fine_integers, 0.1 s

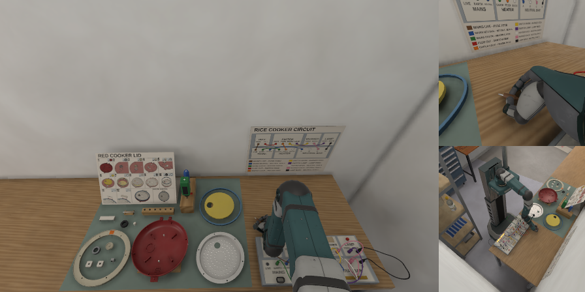R 584 33 3, 47 50 -72, 73 -68 1, 0, tips 18 35 107, 19 55 109, 7 45 63. Base. Camera 24 182 1015, 74 8 -66, 10 -99 0
58379,3275,311,-24473,-10734,-9827,35,1773,3455,10663,1852,5525,10883,668,4457,6328,0,0,0

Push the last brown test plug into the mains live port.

57943,3284,2745,-24650,-11938,-9524,0,1974,5055,9763,2252,3925,9783,668,4557,6128,7,0,-2
